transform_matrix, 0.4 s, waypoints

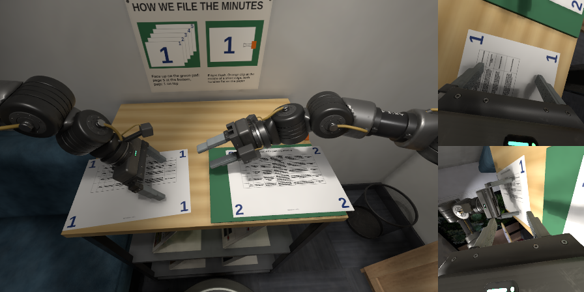R 435 39 85, -17 90 -39, 7 -39 -92, 64. L 415 173 17, 9 -49 -86, -98 -19 0, 110. Base. Head 2 48. Camera 130 2 466, 67 2 -74, 3 -100 0
right matrix: 0.982 0.069 -0.175 0.435 0.188 -0.386 0.903 0.039 -0.005 -0.920 -0.392 0.085; gripper: 0.064
left matrix: 0.166 -0.982 0.093 0.415 -0.849 -0.190 -0.494 0.173 0.502 0.003 -0.865 0.017; gripper: 0.110
base: 0.000 0.000 0.000
head: 0.034 0.839

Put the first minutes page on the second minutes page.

right matrix: 0.981 0.079 -0.177 0.435 0.194 -0.399 0.896 0.083 0.000 -0.914 -0.407 0.046
left matrix: 0.167 -0.981 0.094 0.415 -0.849 -0.192 -0.493 0.173 0.502 0.002 -0.865 0.013
